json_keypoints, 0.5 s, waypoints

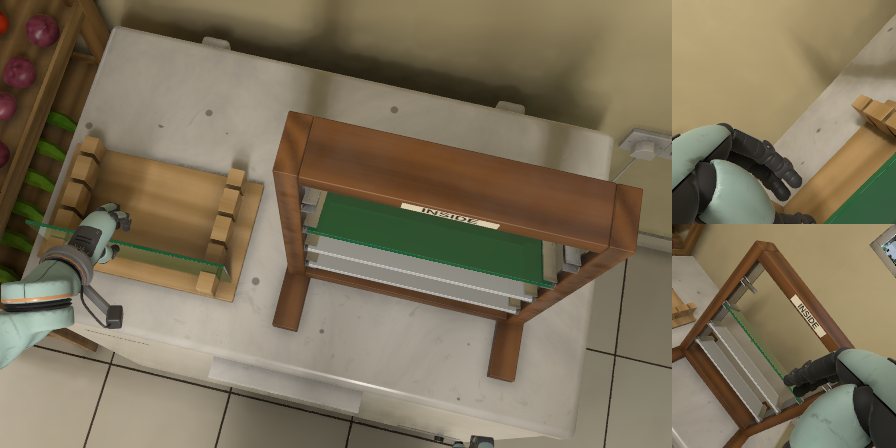R 311 -143 1353, 0 0 -100, 100 0 0, 81, tips 13 -10 103, 18 89 104, 3 90 105. L 614 289 1003, 20 -3 -98, -97 14 -21, 20, tips 12 -23 105, 20 -56 105, 6 -56 105. Base. Camera 347 -17 2026, 29 0 -96, 8 -100 2
{"right": {"points": [311.7, -143.4, 1473.1, 261.1, -143.4, 1353.2, 361.7, -143.3, 1352.9], "thumb": [12.6, -10.3, 103.3], "index": [17.8, 89.0, 104.3], "middle": [3.4, 89.6, 105.3]}, "left": {"points": [589.1, 292.8, 1120.7, 594.2, 292.1, 999.1, 633.1, 286.3, 1007.4], "thumb": [12.3, -23.0, 104.9], "index": [20.2, -55.8, 105.2], "middle": [5.7, -55.8, 105.4]}, "base": [0.0, 0.0, 0.000]}

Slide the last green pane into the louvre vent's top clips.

{"right": {"points": [311.6, -143.6, 1473.1, 261.0, -143.4, 1353.2, 361.6, -143.3, 1353.0]}, "left": {"points": [590.8, 292.9, 1052.9, 595.8, 292.1, 931.3, 634.7, 286.7, 939.6], "index": [20.2, -56.6, 105.0]}}
